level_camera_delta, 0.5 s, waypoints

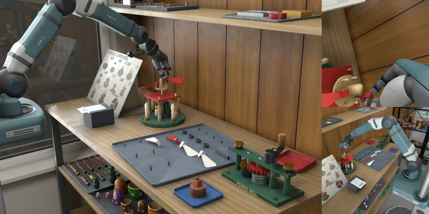R 10 423 1733, 30 94 -17, 50 -1 87, 0, tips 15 35 124, 16 57 125, 7 45 62. Base. Camera 637, -1 31 95, 100 3 0

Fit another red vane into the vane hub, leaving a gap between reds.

R501508500501500499499t502514495i502487495m500500500 B500500500
